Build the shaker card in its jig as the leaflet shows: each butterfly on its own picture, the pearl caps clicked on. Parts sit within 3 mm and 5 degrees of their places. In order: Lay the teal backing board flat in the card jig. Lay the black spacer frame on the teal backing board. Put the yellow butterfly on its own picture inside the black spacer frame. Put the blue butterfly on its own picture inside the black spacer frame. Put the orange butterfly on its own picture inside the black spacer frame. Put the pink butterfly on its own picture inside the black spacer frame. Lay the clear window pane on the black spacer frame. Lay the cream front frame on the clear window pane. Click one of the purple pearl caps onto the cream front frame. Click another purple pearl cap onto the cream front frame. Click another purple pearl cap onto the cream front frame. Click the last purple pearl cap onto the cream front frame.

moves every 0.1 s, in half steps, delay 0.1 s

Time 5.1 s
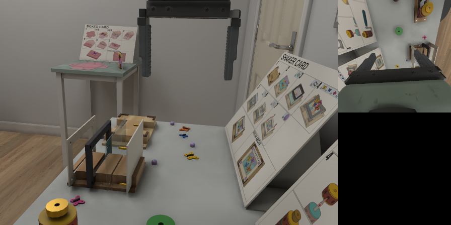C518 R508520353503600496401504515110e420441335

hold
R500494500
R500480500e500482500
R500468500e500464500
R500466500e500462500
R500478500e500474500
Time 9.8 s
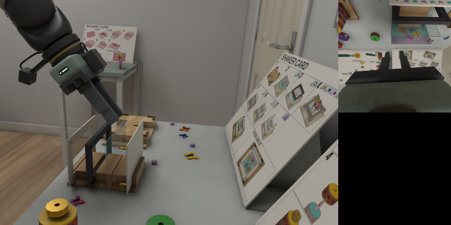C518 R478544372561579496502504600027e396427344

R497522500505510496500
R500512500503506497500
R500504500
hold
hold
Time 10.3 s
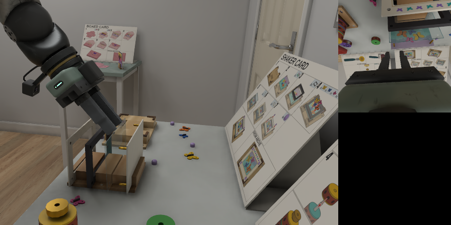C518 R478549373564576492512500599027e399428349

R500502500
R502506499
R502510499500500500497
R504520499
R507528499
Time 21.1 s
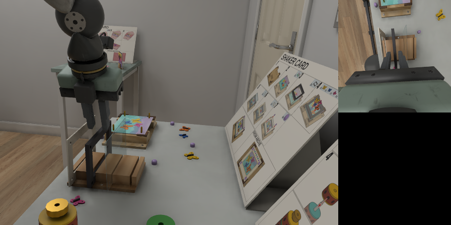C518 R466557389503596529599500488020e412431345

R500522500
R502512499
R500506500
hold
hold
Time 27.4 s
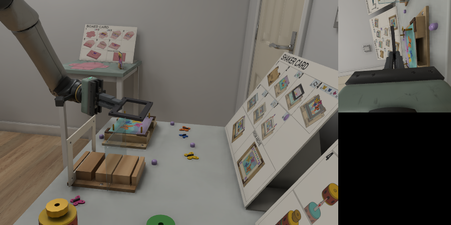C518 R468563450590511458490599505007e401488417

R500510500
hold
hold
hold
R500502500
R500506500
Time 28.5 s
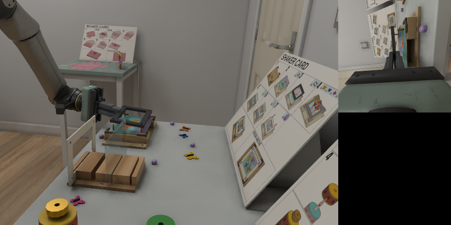C518 R468570450591510460490599501007e401493419

R500514500
R500510500
R500506500
hold
hold
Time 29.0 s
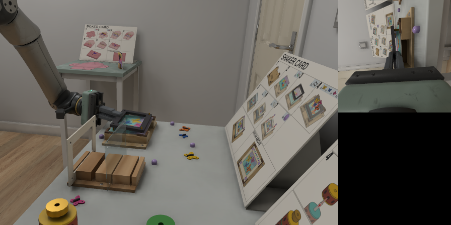C518 R468573450591510460490599501007e401496420

hold
R500498500500502500510
R500494500500502500506
R496498501
R489500502
R479500503e494496500
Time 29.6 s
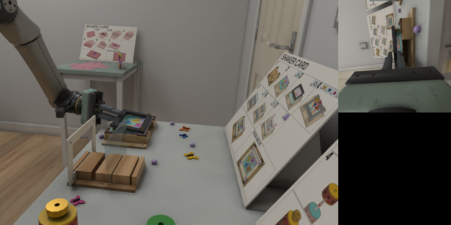C518 R468572450591510459490599501013e401495419

R473498503501500502500e494492500
R474490501505500503500e495482497
R482482497510502505500
R498480491518506511500
R515482487525508516500
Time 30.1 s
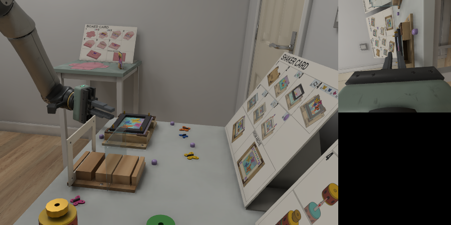C518 R462569450590515459486599506013e399491419

R525484483529508517500
R529486482530508519500
R535488480530508519500
R538492477530510519503
R540494476530510519500
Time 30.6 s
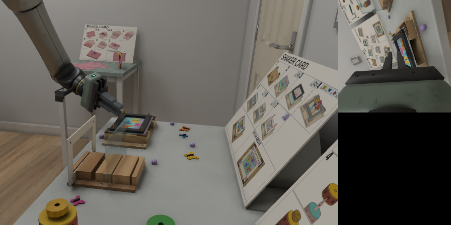C518 R470565445582541460472590534013e407476410

R543496473530508519500
R546496473530508519500
R547498472530508519500
R550500469530508519500e548462442
R555502465531508520500
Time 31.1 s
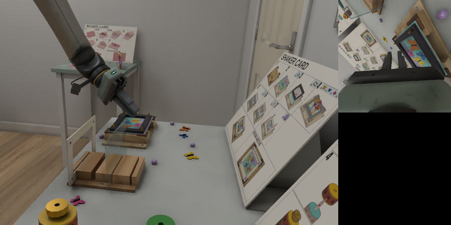C518 R481565439571562468462573558016e418464398

R559504464531508520500
R559506464530508519500
R562506461530508519500
R563508460530508519500
R568510459530508519500
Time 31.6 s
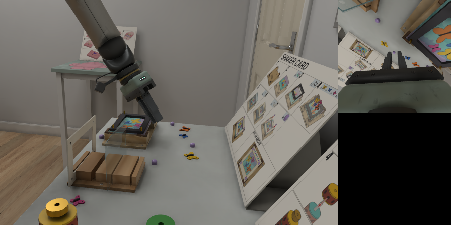C518 R498566428554583486457542580016e430456381

R571514456530508519500
R572516455530508519500
R568518459529508517500e569520421
R550524469526506517500e561526427
R534526478520504514500
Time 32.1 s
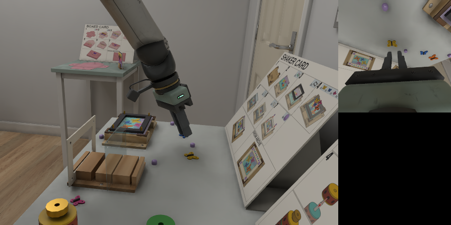C518 R517570417539592506459511590016e446458363

R516524491514504509500
R506518498510502505500
hold
R499504498
hold
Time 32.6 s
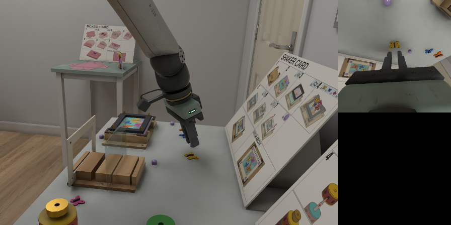C518 R520575415533593515460500592016e454462355

hold
hold
R500504500
R501512502
R501522502500502500500
R501528502
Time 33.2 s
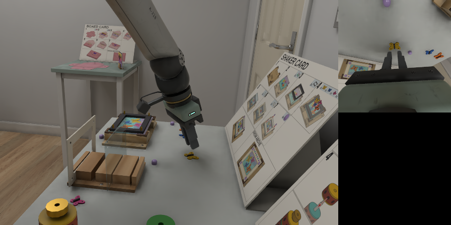C518 R520576415533593515460500592016e454463355

R501526502
R501522502
R500514500
R500506500
hold
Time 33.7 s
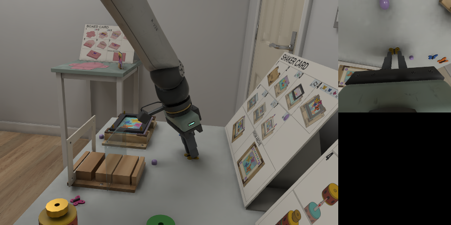C518 R520583415533593514461500592016e455466358

hold
R500500500500500500484
hold
hold
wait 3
R498490501
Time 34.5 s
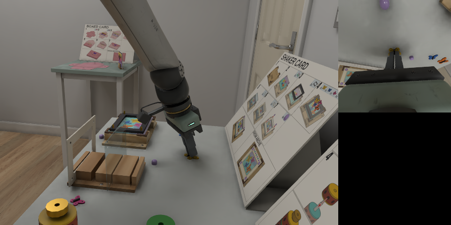C518 R520583415533593514461500592003e455467358

R494476505501504502500
R480466520504504502500
R464462537505504503500
R445466556510502505500
R430472569514500507500e478480511
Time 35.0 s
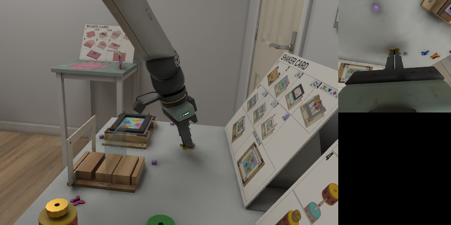C518 R516576419532593516463497593003e452462358

R426476576511502506500e476482518
R426478576508502506500
R426478576504504505500
R427478572498506501500
R430480572489508496500
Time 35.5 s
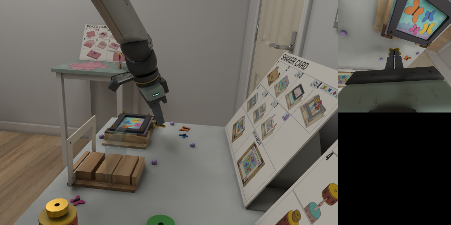C518 R496569439528593523466487593003e444457366

R435484568485512492500
R447496552485512492500
R465510533489512494500
R485516516495508497500
R494516508497504500500
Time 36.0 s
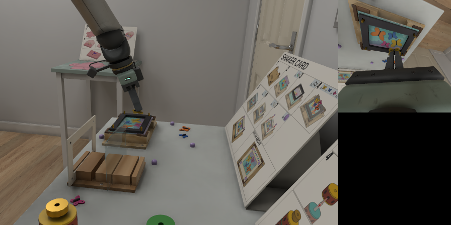C518 R481567455534593510475499597003e431458383

R500510500
R500504500
hold
hold
R500504500
